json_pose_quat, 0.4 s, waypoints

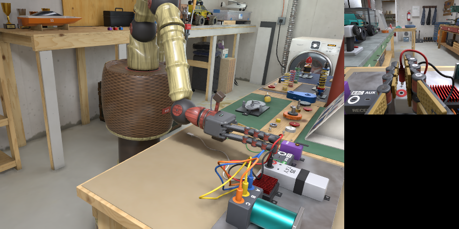R 833 -298 115, 100 8 -5, 8 -100 3, 10. Base. Camera 1047 -957 418, -60 72 -35, 75 65 4
{"arm": {"position": [0.833, -0.298, 0.115], "rotation": [0.018, -0.722, -0.041, -0.690], "gripper": 0.010}, "base": [0.000, 0.000, 0.000]}

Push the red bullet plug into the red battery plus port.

{"arm": {"position": [0.831, -0.296, 0.107], "rotation": [0.019, -0.708, -0.042, -0.704], "gripper": 0.000}}
